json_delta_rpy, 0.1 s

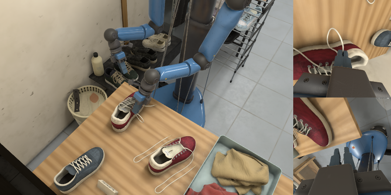R 382 -221 922, 15 45 -88, -35 -81 -47, 13. L 573 -6 920, 45 -13 -88, 87 -16 47, 2. Base. Camera 1162 424 2039, -50 -31 -81, -55 84 2

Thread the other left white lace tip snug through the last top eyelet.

{"left": {"position": {"x": 0.0, "y": 0.1, "z": -1.0}, "rotation": {"roll": -2.0, "pitch": 0.0, "yaw": -0.4}, "grip": 0.00}}
